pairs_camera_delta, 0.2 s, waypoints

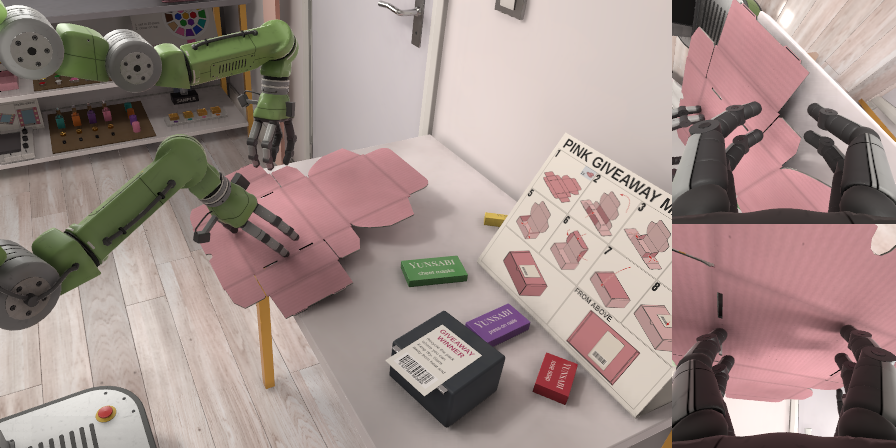R -144 15 1130, 42 46 78, -76 -30 58, 126, tips 18 -72 146, 18 71 146, -18 71 146, -18 -71 146. L -145 -144 1306, -8 94 32, 43 -26 86, 51, tips 18 34 147, 18 -33 147, -18 -33 147, -18 33 147. Base. Camera 1434, 2 -82 -58

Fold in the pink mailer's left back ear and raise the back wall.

R: position x=+0 y=+3 z=+2 rotation rx=-0.2 ry=+0.0 rz=+0.1 grip=-1 thumb thumb_x=+0 thumb_y=+1 thumb_z=+0 index index_x=+0 index_y=+1 index_z=+1 middle middle_x=+0 middle_y=+1 middle_z=+1 ring ring_x=+0 ring_y=-1 ring_z=+1 | L: position x=+1 y=+22 z=+4 rotation rx=+0.2 ry=-0.3 rz=+0.4 grip=+1 thumb thumb_x=+1 thumb_y=+0 thumb_z=+0 index index_x=+0 index_y=+0 index_z=+0 middle middle_x=+0 middle_y=+0 middle_z=+0 ring ring_x=+0 ring_y=+0 ring_z=+0 | base forward=+0 left=+0 turn_left=+0.0
